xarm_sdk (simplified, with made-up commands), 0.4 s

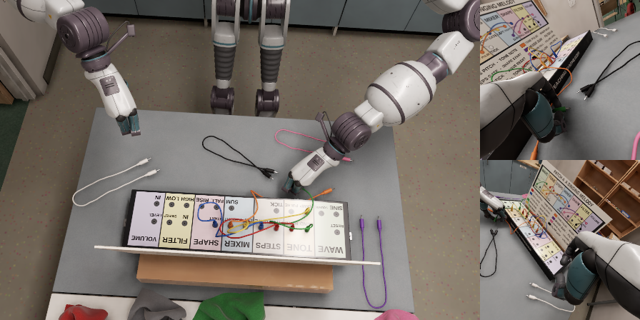R 535 -293 273, 0 0 -100, 90 43 0, 12, tips 24 36 133, 26 81 135, 8 54 93. L 581 164 15, 11 -15 -98, -71 68 -19, 0, tips 24 -43 133, 27 -70 135, 9 -56 79. Base. Camera 1063 -10 1194, -43 0 -90, -5 100 3
right.set_servo_cartesian([534.5, -293.4, 272.8, 179.7, -0.1, 115.6])
right.set_gripper_position(84)
right.move_thumb(24.1, 35.5, 132.8)
right.move_index(26.3, 81.2, 135.1)
right.move_middle(8.0, 54.3, 92.8)
left.set_servo_cartesian([581.4, 164.1, 14.7, -169.2, -1.7, -134.0])
left.set_gripper_position(0)
left.move_thumb(24.2, -42.9, 133.0)
left.move_index(27.3, -69.7, 135.1)
left.move_middle(9.0, -55.6, 78.6)
base.move(0.0, 0.0, 0.0)

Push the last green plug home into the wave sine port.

right.set_gripper_position(85)
right.move_thumb(24.2, 35.2, 132.7)
right.move_index(26.3, 81.2, 135.0)
right.move_middle(8.0, 54.4, 92.5)
left.set_servo_cartesian([573.2, 159.7, 40.9, -169.2, -1.7, -134.0])
left.set_gripper_position(4)
left.move_thumb(25.2, -48.5, 131.0)
left.move_index(28.3, -64.1, 132.4)
left.move_middle(9.0, -55.6, 78.5)
base.move(0.0, 0.1, 0.0)
